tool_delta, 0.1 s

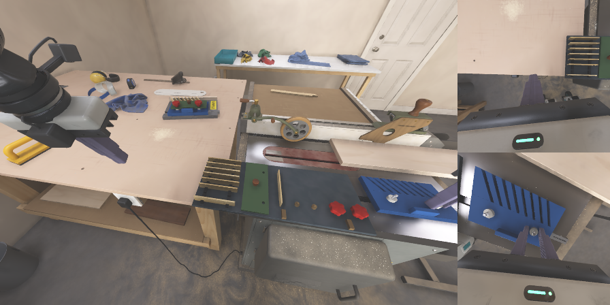R 626 425 223, 0 100 0, 100 0 10, 28. L -260 262 255, 0 95 31, 100 0 0, 0. Base. Head 0 44. Camera 1375, 0 69 72, 100 0 0

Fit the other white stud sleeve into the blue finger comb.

R500500500500500500504 L500500500500500500501 B500500500 E500500
